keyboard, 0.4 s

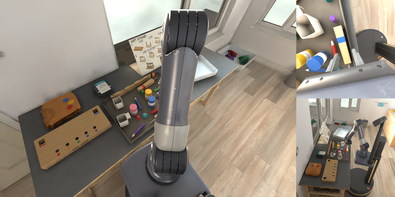R 107 688 439, 8 100 5, 67 -1 -74, 43. Base. Camera 784, 0 80 60, 100 0 0

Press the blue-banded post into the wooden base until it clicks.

> a7 f25 w1 e1
